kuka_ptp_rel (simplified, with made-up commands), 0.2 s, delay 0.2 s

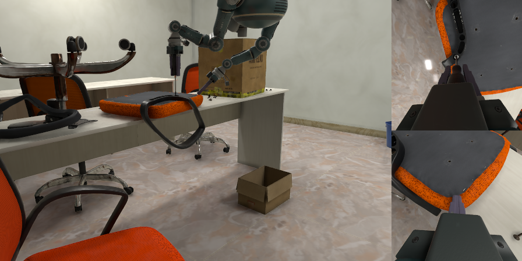R joints 6 -12 -43 56 1 -24 -8, 304 131 832, 46 53 -71, 76 -65 0, 0. L joints 24 -11 52 111 -28 -115 37, 242 353 959, 0 1 -100, 99 14 0, 30. Torso joints 706. Camera -1031 1351 1075, 72 -64 -25, -67 -74 -1

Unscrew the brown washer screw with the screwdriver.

R: PTP_REL {A1 0.12, A2 -0.08, A3 0.01, A4 -0.40, A5 0.02, A6 0.26, A7 0.00}
L: PTP_REL {A1 -0.17, A2 -0.09, A3 0.35, A4 0.26, A5 0.28, A6 0.15, A7 -25.93}
L: GRIP(0.3)
